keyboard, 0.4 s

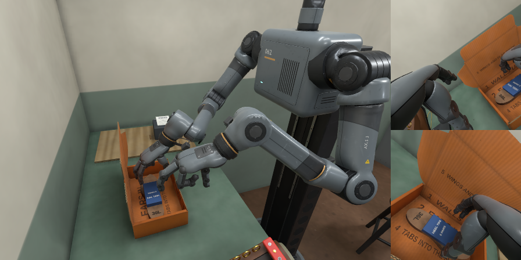R -142 524 595, 0 100 0, -94 0 -33, 77, tips 17 0 124, 28 93 125, 6 93 125, -13 40 65. L -20 382 411, -23 97 5, 95 21 24, 96, tips 16 13 122, 29 -105 124, 6 -107 124, -13 -40 67. Base. Camera 1495, 1 48 87, 100 -2 0

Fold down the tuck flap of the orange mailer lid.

R> d1 r4 w1 ring 0 0 1 L> x1
